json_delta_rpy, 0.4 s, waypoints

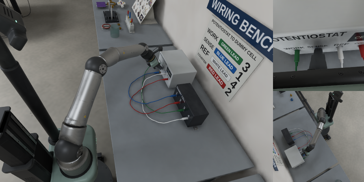R 629 480 60, 67 1 -74, 1 -100 0, 0. Base. Camera 222 -343 796, 19 64 -74, 97 -22 7

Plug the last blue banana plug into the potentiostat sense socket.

{"arm": {"position": {"x": -2.8, "y": 0.4, "z": 0.0}, "rotation": {"roll": 0.0, "pitch": 0.0, "yaw": 0.1}}}
